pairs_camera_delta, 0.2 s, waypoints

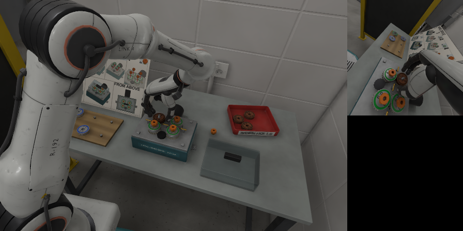R -57 -3 859, -3 73 68, -88 -34 33, 54, tips 21 29 176, 34 104 178, 9 104 178, -14 57 94, -31 56 84. Base. Camera 699, 4 -73 -68

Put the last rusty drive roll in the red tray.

position x=+0 y=+7 z=+5 rotation rx=-0.2 ry=+0.2 rz=+0.3 thumb thumb_x=-1 thumb_y=+1 thumb_z=+0 index index_x=+0 index_y=-1 index_z=+0 middle middle_x=+0 middle_y=+0 middle_z=+0 ring ring_x=+0 ring_y=+0 ring_z=-1 little little_x=+1 little_y=+0 little_z=-1 | base forward=+0 left=+0 turn_left=+0.0
